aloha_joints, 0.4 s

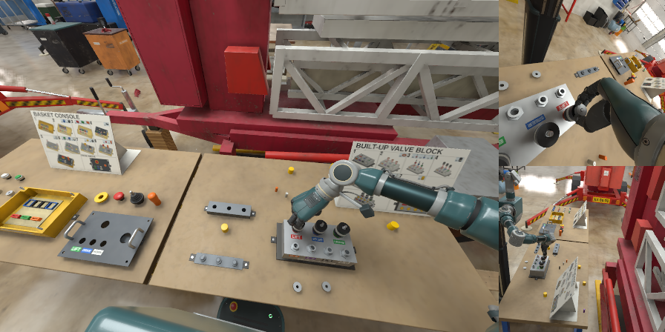R joints 79 55 -101 108 116 -65 -85, 384 -119 146, 0 0 -100, -60 80 0, 17, tips 12 29 124, 24 57 125, 6 65 125, -10 43 56, -22 42 51. Torso joints 830. Base. Camera 129 10 699, 64 13 -76, 19 -98 0
[1.386, 0.955, -1.764, 1.886, 2.027, -1.138, -1.485, 0.18, 0.012, 0.029, 0.124, 0.024, 0.057, 0.125, 0.006, 0.065, 0.125, -0.010, 0.043, 0.056, -0.022, 0.042, 0.051, 0.830, 0.000, 0.000, 0.000]

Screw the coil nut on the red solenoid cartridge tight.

[1.377, 0.997, -1.759, 1.921, 2.002, -1.060, -1.383, 0.00, 0.023, 0.056, 0.114, 0.021, 0.046, 0.120, 0.005, 0.048, 0.117, -0.010, 0.043, 0.055, -0.022, 0.042, 0.051, 0.831, 0.000, 0.000, 0.000]
